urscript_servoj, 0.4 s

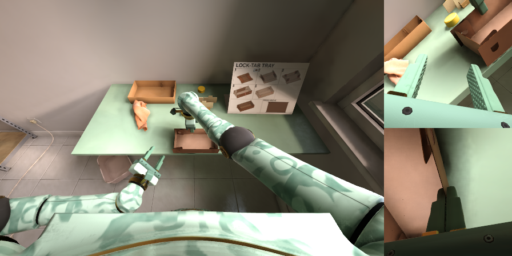R joints 57 -20 -27 27 38 -102 152, 536 0 807, -2 -8 -100, 100 0 -2, 0. L joints 25 52 -90 120 -42 -74 -102, 367 155 864, 93 -27 -25, -36 -58 -73, 54. Torso joints 367. Base. Head 0 54. Camera 128 0 1394, 58 0 -81, 0 -100 0
servoj([0.9948, -0.3521, -0.4652, 0.4796, 0.6594, -1.7821, 2.6611]) # right
rq_move(255) # right
servoj([0.4404, 0.8996, -1.5706, 2.0876, -0.7388, -1.2941, -1.7777]) # left
rq_move(130) # left
set_torso([0.367])
set_base([0.000, 0.000, 0.0000])
set_head([0.0005, 0.9484])

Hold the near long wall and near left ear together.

servoj([0.9920, -0.3492, -0.4628, 0.4843, 0.6628, -1.7780, 2.6559]) # right
servoj([0.3883, 0.8348, -1.4264, 2.1871, -0.3744, -1.4168, -1.8189]) # left
rq_move(139) # left
set_base([0.000, 0.000, -0.0001])
